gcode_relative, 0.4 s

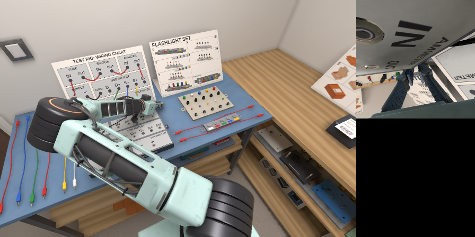R 666 -86 22, 47 -65 -60, 81 59 0, 11. Base. Camera -9 103 684, 61 -27 -75, -41 -91 0

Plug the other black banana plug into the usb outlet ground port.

G91 G1 X-1.1 Y0.4 Z7.6 A0.1 B-0.2 C0.0 S0.0
